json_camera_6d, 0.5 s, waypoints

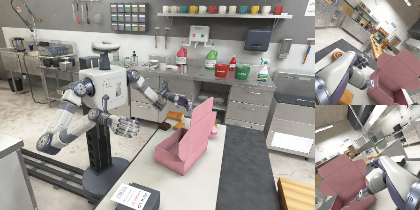R -95 90 875, 97 20 13, 11 11 -99, 96, tips 15 -12 123, 21 106 124, 4 106 125, -13 107 122, -28 104 102. L 156 7 1160, 6 58 -81, -100 5 -3, 48, tips 15 -15 125, 21 -78 126, 4 -78 125, -12 -78 122, -28 -79 109. Camera 1484, 3 -92 -39
{"right": {"position": [-0.095, 0.090, 0.875], "rotation": [0.212, -0.973, -0.089, 0.109, 0.114, -0.987], "gripper": 0.096, "thumb": [0.015, -0.012, 0.123], "index": [0.021, 0.106, 0.124], "middle": [0.004, 0.106, 0.125], "ring": [-0.013, 0.107, 0.122], "little": [-0.028, 0.104, 0.102]}, "left": {"position": [0.156, 0.007, 1.160], "rotation": [-0.027, -0.815, -0.579, -0.998, 0.054, -0.030], "gripper": 0.048, "thumb": [0.015, -0.015, 0.125], "index": [0.021, -0.078, 0.126], "middle": [0.004, -0.078, 0.125], "ring": [-0.012, -0.078, 0.122], "little": [-0.028, -0.079, 0.109]}}

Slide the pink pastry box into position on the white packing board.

{"right": {"position": [-0.092, 0.106, 0.874], "rotation": [0.367, -0.924, 0.105, 0.434, 0.071, -0.898], "gripper": 0.096, "thumb": [0.015, -0.012, 0.123], "index": [0.021, 0.106, 0.124], "middle": [0.004, 0.106, 0.125], "ring": [-0.013, 0.107, 0.122], "little": [-0.028, 0.104, 0.102]}, "left": {"position": [0.133, 0.038, 1.102], "rotation": [-0.192, -0.596, -0.779, -0.975, 0.023, 0.223], "gripper": 0.032, "thumb": [0.015, -0.019, 0.124], "index": [0.021, -0.075, 0.125], "middle": [0.004, -0.074, 0.125], "ring": [-0.012, -0.074, 0.122], "little": [-0.028, -0.077, 0.109]}}
